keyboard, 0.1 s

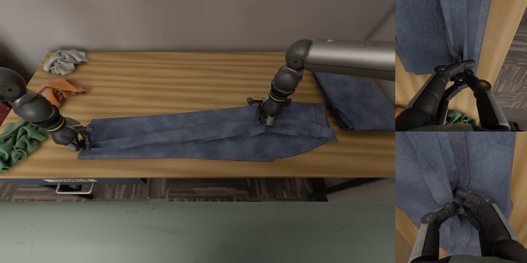R 275 615 402, 1 100 -1, 1 1 100, 2, tips 0 -10 144, 23 0 145, 0 9 147, -23 0 145. L -430 603 283, 0 100 0, -1 0 -100, 0, tips 0 -5 142, 23 16 138, 0 -18 152, -23 15 138. Base. Head 0 60. Camera 1431, 0 87 49, 100 0 0

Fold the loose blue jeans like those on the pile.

R> d1 r6 s2 q1 x2
